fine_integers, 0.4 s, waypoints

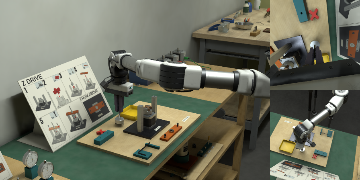R 877 11 92, 1 -1 -100, 100 1 1, 7. Base. Camera 24 1317 761, 48 -81 -35, -86 -51 0
87730,1118,9232,22015,22259,8,738,0,0,0

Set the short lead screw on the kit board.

87724,1109,8661,22020,22249,-2,2345,-11,1,0
